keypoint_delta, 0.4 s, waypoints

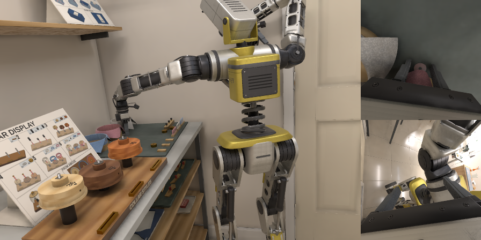R 384 74 1358, 36 64 -67, -7 -70 -71, 110. L -358 447 1532, 0 100 0, 33 0 -94, 50. Base. Camera 467, -3 26 97, 99 11 0

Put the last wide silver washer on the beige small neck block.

R500500500 L500501500488500535512500465 B500500500
